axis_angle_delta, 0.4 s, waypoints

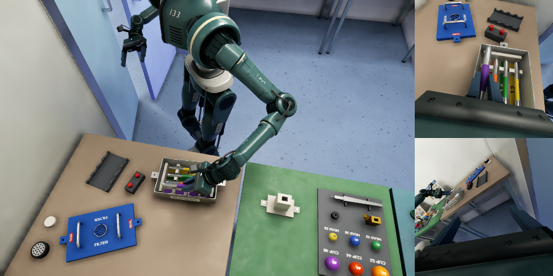R 282 -185 993, 49 79 -36, 69 -61 -39, 110. L 326 492 935, 63 -35 -69, -58 -81 -12, 16. Base. Camera 416 882 1840, -24 -50 -83, -88 47 -3

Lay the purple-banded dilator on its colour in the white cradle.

right position: 0.0 0.0 0.0
left position: 0.0 0.1 -0.5; rotation: -0.07 -0.03 1.00 0.3; gripper: 0.0
base: 0.0 0.0 0.0
